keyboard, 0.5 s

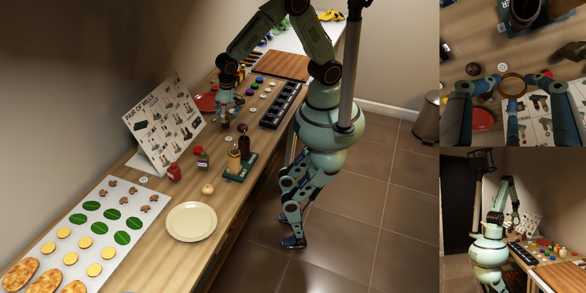R 20 930 1364, -1 100 0, -96 -1 -27, 48, tips 0 -31 147, 26 15 146, -30 17 146. Base. Camera 1088, -1 63 78, 100 1 0

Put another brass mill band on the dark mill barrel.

> d61 r32 s81 q12 x15
